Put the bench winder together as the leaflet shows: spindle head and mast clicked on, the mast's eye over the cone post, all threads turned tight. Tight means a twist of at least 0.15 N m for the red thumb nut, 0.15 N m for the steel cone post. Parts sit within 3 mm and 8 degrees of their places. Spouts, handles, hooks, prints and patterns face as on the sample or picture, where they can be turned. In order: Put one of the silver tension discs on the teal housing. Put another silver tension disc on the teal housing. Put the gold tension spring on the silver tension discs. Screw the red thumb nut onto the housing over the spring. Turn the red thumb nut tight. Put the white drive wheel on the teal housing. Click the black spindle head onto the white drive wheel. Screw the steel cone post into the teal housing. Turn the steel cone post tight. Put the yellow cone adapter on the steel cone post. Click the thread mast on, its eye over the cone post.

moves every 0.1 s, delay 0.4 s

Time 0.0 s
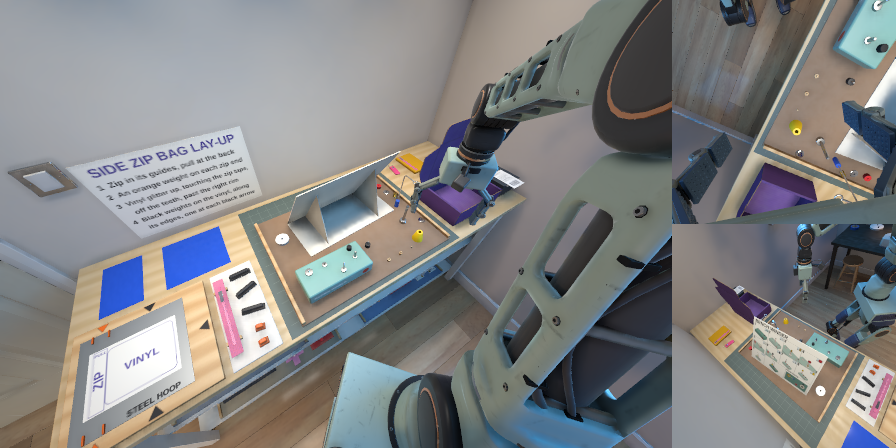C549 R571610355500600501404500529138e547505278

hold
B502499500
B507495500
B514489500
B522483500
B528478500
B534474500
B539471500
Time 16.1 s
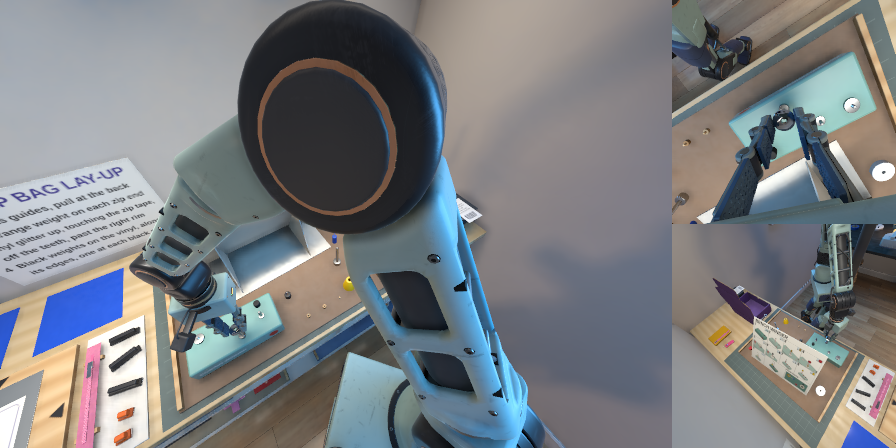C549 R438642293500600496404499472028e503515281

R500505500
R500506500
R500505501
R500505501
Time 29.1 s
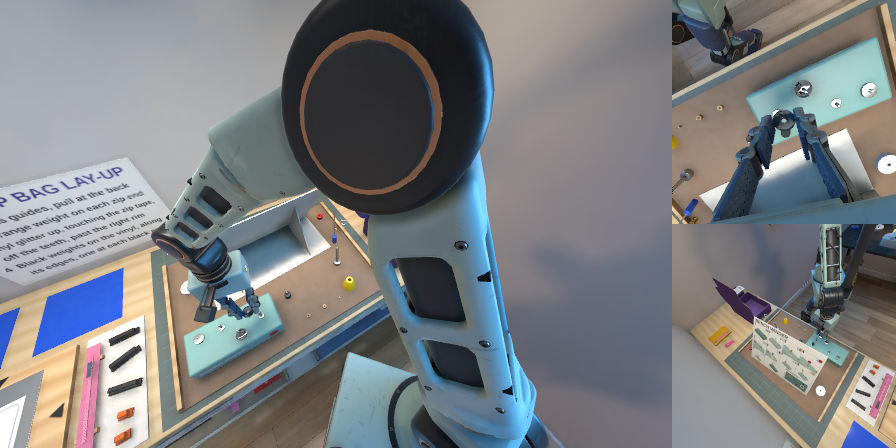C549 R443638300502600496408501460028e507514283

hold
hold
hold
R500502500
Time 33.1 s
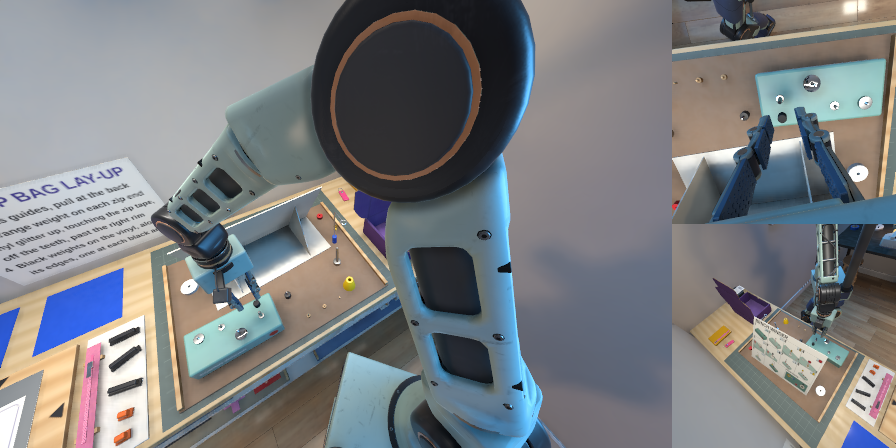C549 R446631309501600498425499434032e512512284

R524473543501487501500
R527474541501486500500
R529475541501486500500
R532478540501487501500
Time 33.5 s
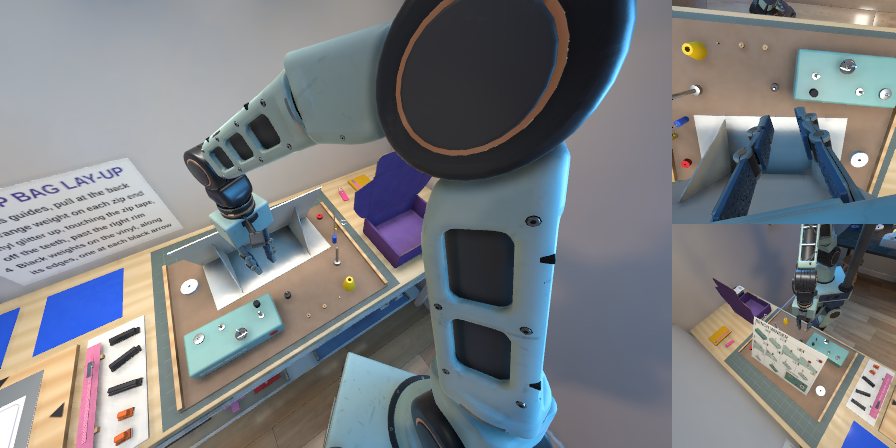C549 R455618328501600498439499420032e520510286

R534479539501487501500
R535479538501486501500
R535479538501486501500
R535480538500487501500e516507515
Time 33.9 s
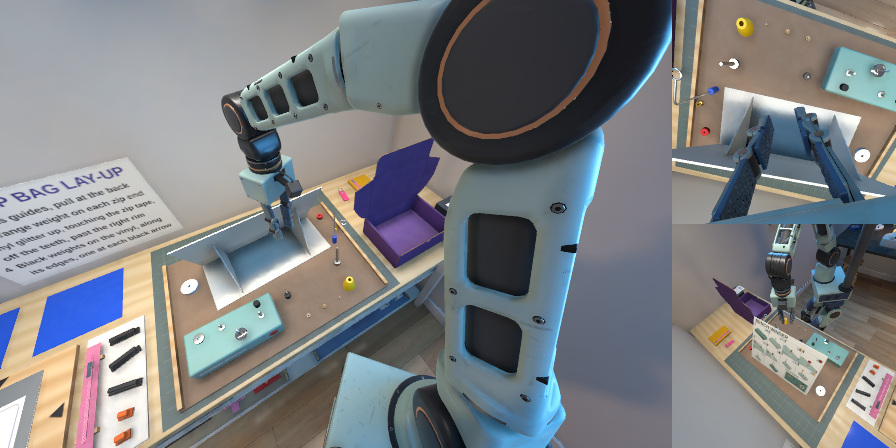C549 R467607346500600500457499410032e527510288

R534485540500486501500e516511520
R532494543501484501500
R525510543501484501500
R515527541501484501500
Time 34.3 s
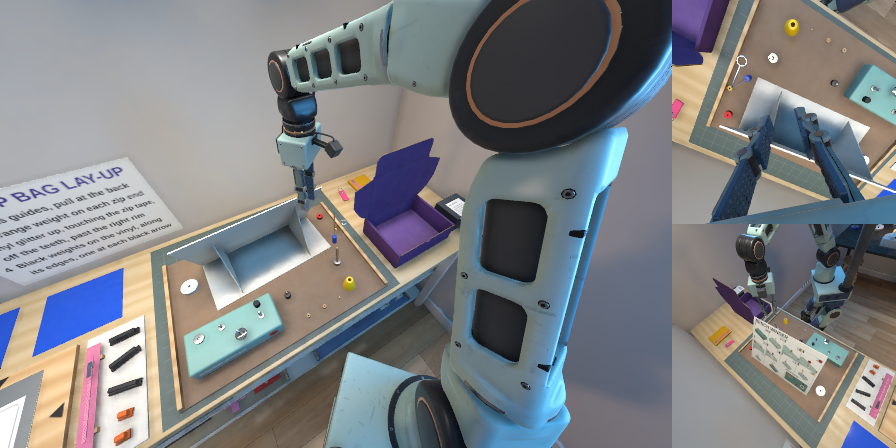C549 R483598363498600500476500403032e534511292

R507539539501485501500
R502544536501486501500
R500546533500487501500
R499547532501487501500
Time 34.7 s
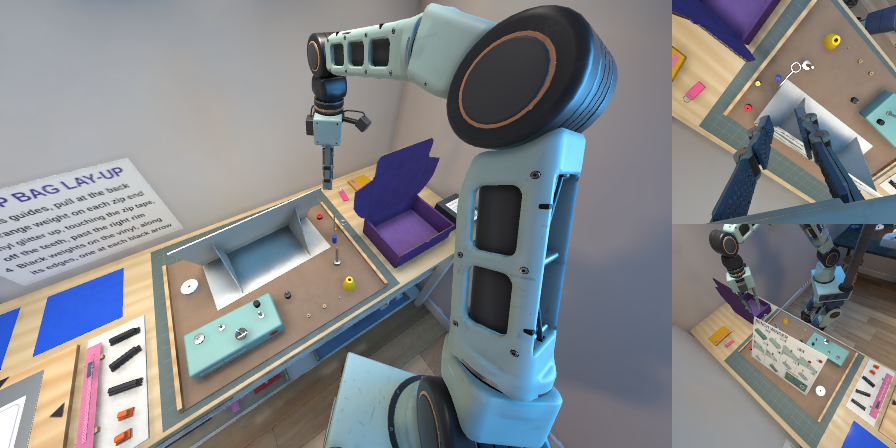C549 R495598381496600500499500400032e540518303

R500549529501486501500
R500551523501485502500
R501553513501486502500
R502554500501489501500
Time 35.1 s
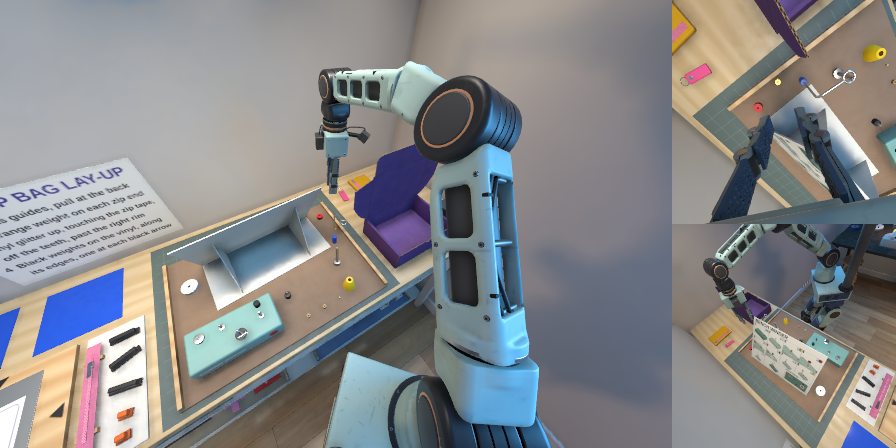C549 R496614394495600498517499402032e539533318

R503552489501491501500
R503549483501491501500
R503540483500493501500
R503528487500495500500
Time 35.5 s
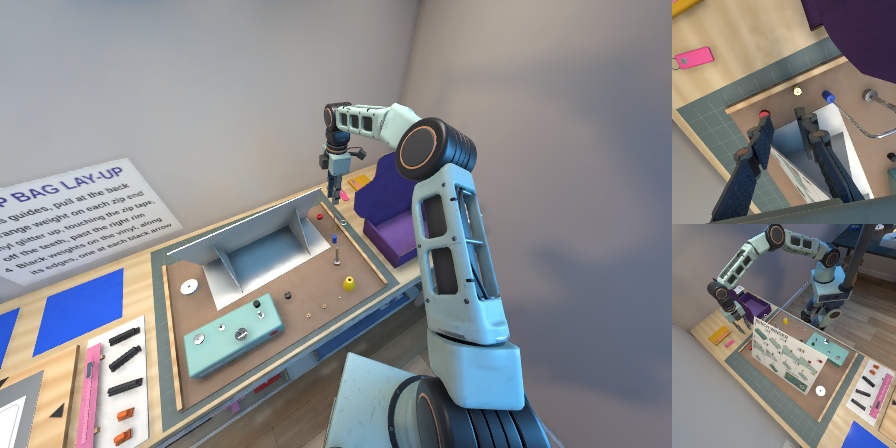C549 R497639404493600497540500408032e538549328

R501515492500497500500
R500506496
hold
hold
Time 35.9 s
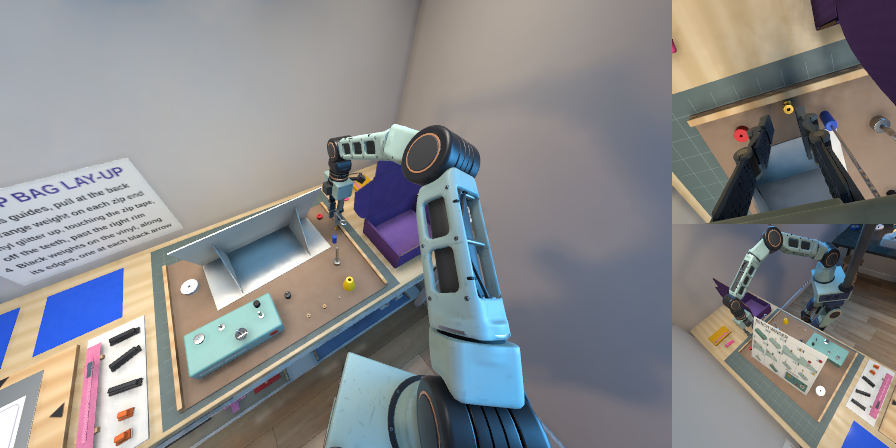C549 R499658398493600496550500413032e542553330

R500504501
R500509500
R500513500
R500514500
R500512500501500500500
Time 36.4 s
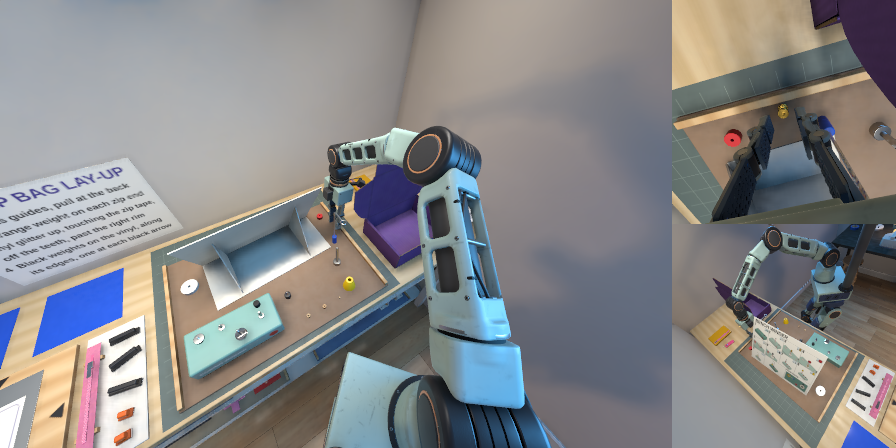C549 R499661396493600496552500414032e543553331

R500508500
hold
R500501500
R500500500500500500475
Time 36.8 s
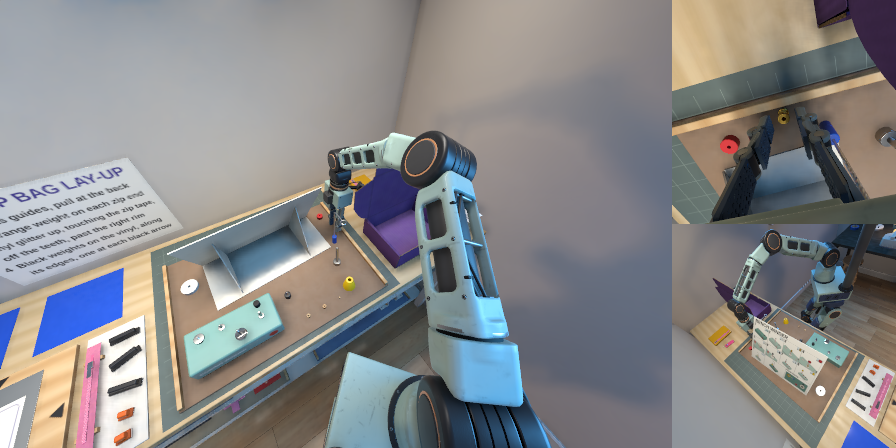C549 R499666397493600496552500414032e542556332

hold
hold
hold
hold
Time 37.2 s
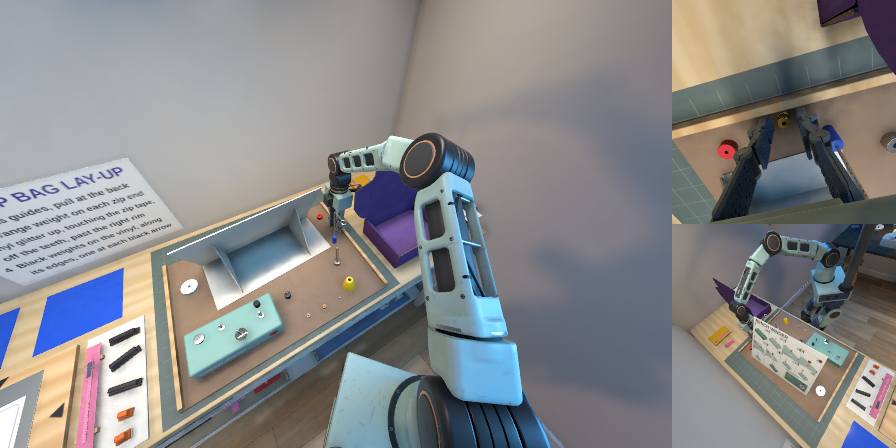C549 R499668397493600496552501414032e542557332

hold
hold
hold
R500492500
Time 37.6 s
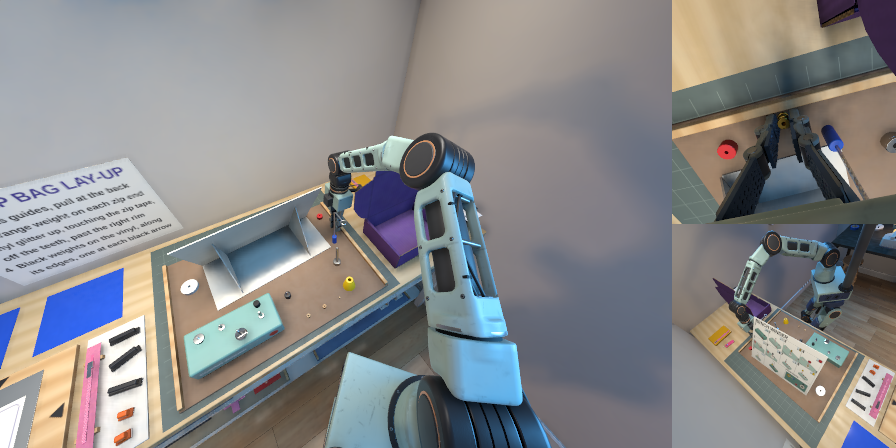C549 R499668397493600496552501414015e542557332

R500482500
R500467500
R501456500
R501448500e505478489
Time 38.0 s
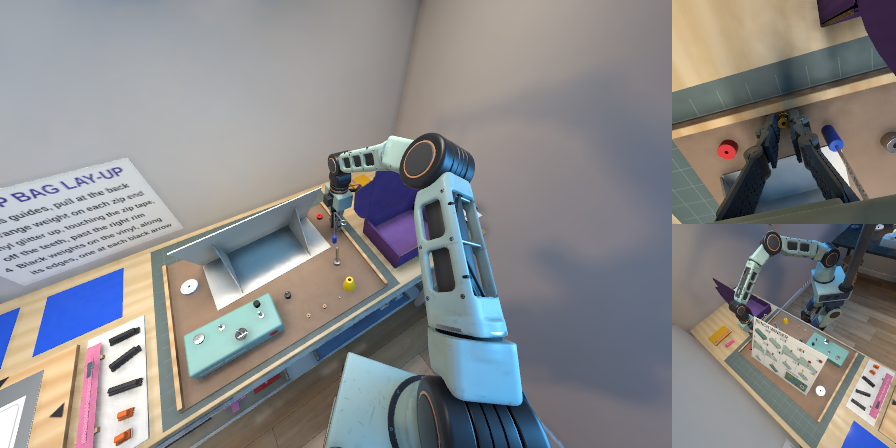C549 R499668396493600496552501414014e542556332

R500445500
R500445501
R500445499
R500447491
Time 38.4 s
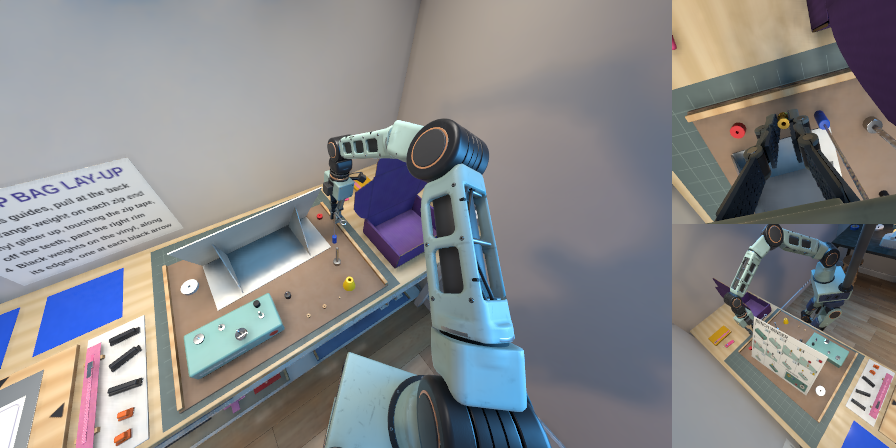C549 R499655397493600497552501414014e543549329

R501452480
R502469465
R501485453
R496497447
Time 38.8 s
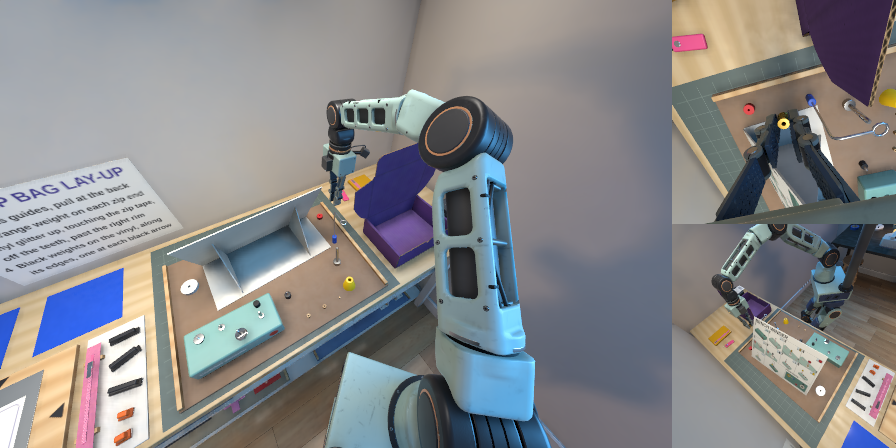C549 R499628396493600497552501414014e544540323

R489503447
R480508449
R473511454
R469513456
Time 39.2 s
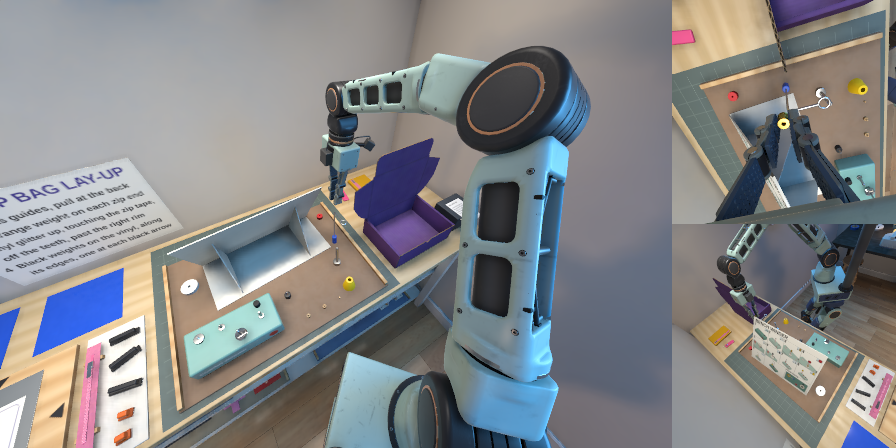C549 R499617382493600497552501414014e548525311

R467513458
R466513458
R466513459
R466514458
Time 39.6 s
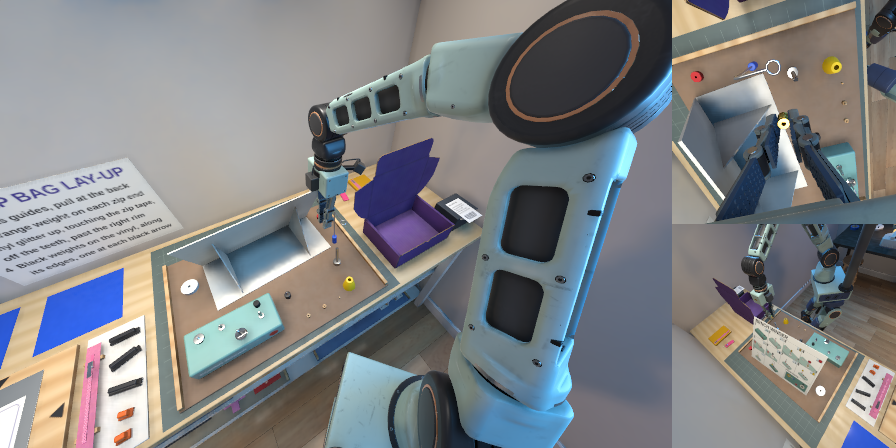C549 R490621358493600497552501414014e546515299

R466513458
R466513458
R466514459
R466514459
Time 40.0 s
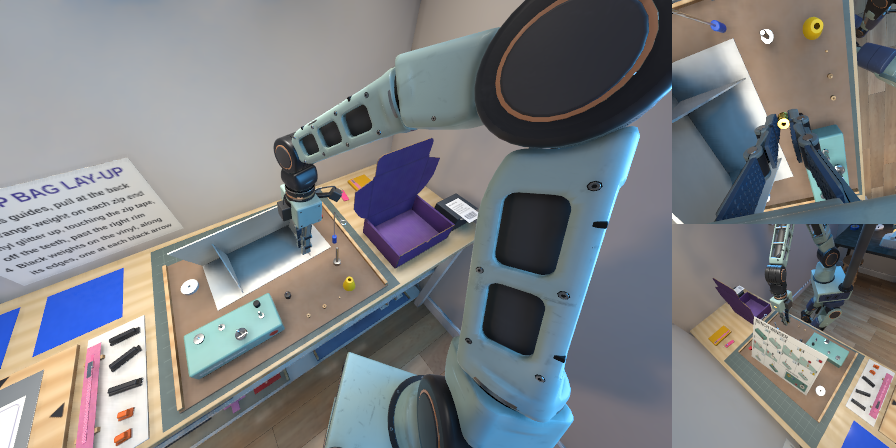C549 R475626340493600497552501414014e540512295

R467513458
R467513459
R467513459
R468513461
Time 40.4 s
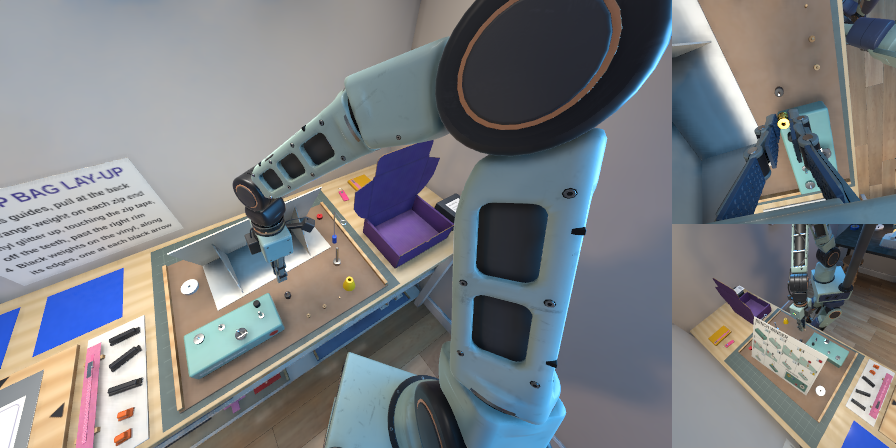C549 R461632322493600497552501414014e531512292

R471512464
R477508473
R485506482
R493503492
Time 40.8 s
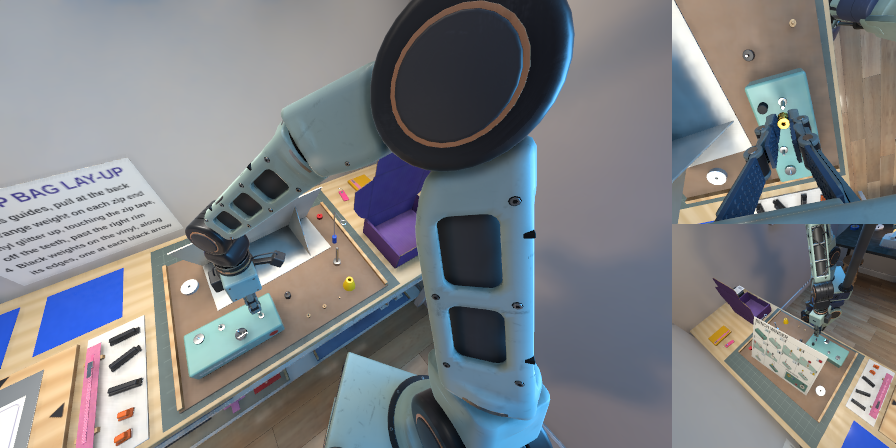C549 R448638306493600496552501414014e520513291

hold
R500499500
hold
R500500500
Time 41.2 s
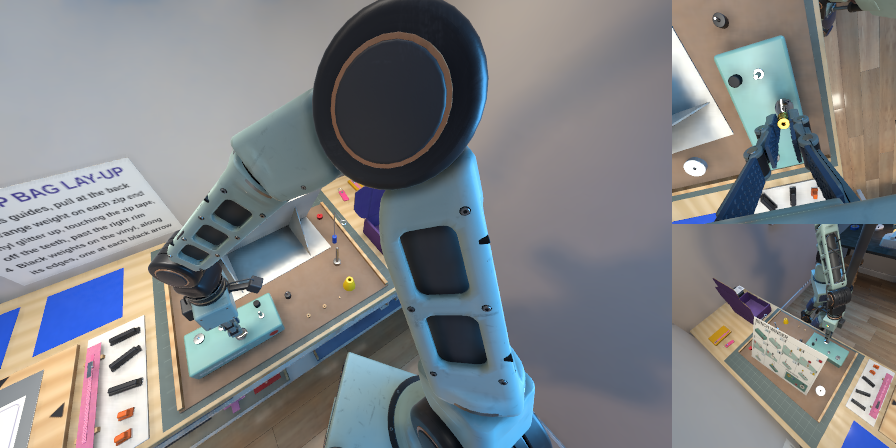C549 R438642293493600496552501414014e511516290

R500502499
R500504499
R500505499
R500504500
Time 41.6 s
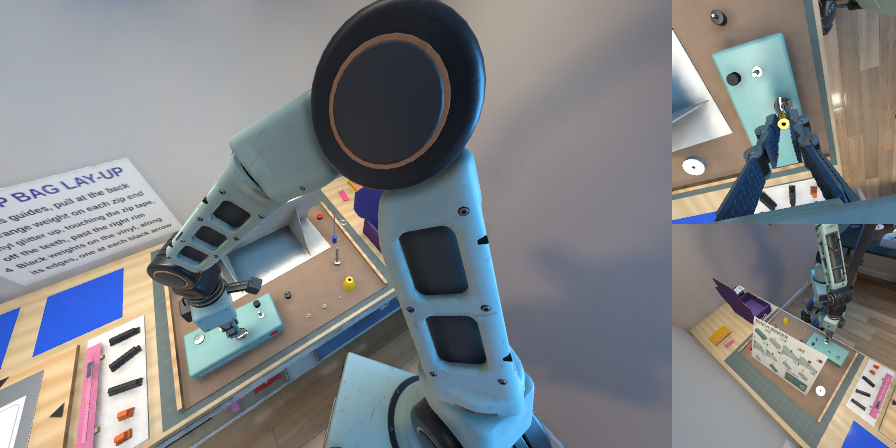C549 R437642293492600496552501414014e510516290

R500504500
R500505500
R500506500
R500505500
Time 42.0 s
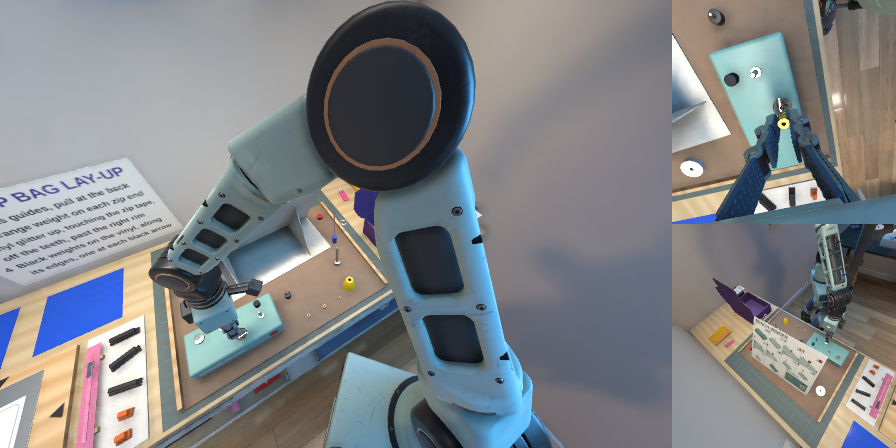C549 R438643293492600496552501414014e510516291

R501505500
R501505500
R500506500
R500506500
